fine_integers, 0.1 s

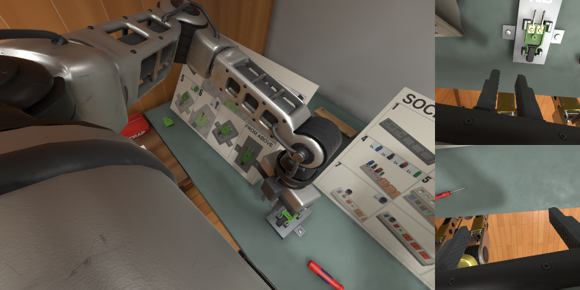R 270 -353 1140, 0 0 -100, 0 -100 0, 110. L 300 94 886, -10 3 -99, -29 -96 0, 23. Base. Head 46 53. Camera 92 53 1330, 42 43 -80, 72 -70 0
27014,-35328,114036,-31412,8,-4,11000,30015,9383,88590,-30917,4565,1634,2313,0,0,0,7981,9201

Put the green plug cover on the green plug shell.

27012,-35325,114034,-31416,9,-2,11000,30181,14669,88674,-30392,7278,1560,2813,-2,-1,-2,7976,9197
